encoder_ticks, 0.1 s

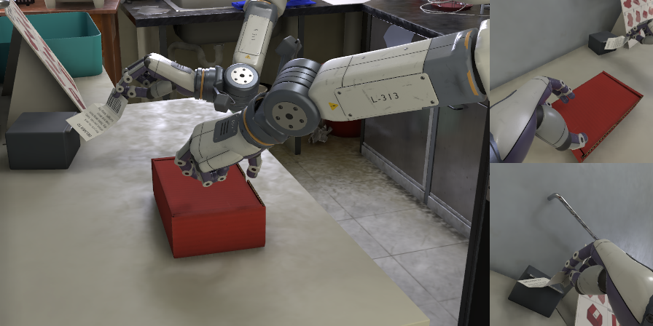R joints 42 41 -91 89 -54 -81 122, 614 -245 905, 84 -22 -50, 49 -13 86, 0, tips 15 58 116, 24 57 126, 4 42 117, -10 42 56, -22 42 51. L joints 52 56 -81 99 87 -24 19, 513 137 903, -19 -53 -83, -93 37 -3, 64, tips 15 -7 124, 23 -87 125, 6 -86 125, -9 -40 66, -21 -39 60. Torso joints 788. Base. Camera 733 1047 1311, -24 -89 -39, -96 27 0
2522,2509,1014,3064,1435,1129,3438,0,15,58,116,24,57,126,4,42,117,-10,42,56,-22,42,51,2637,2680,1130,3176,3041,1775,2262,64,15,-7,124,23,-87,125,6,-86,125,-9,-40,66,-21,-39,60,788,0,0,2048

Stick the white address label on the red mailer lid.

2520,2533,998,3151,1435,1077,3396,0,19,72,108,20,38,118,5,42,118,-10,43,56,-21,42,51,2638,2681,1130,3177,3040,1775,2263,64,15,-7,124,23,-87,125,6,-86,125,-9,-40,66,-21,-39,59,788,0,0,2048
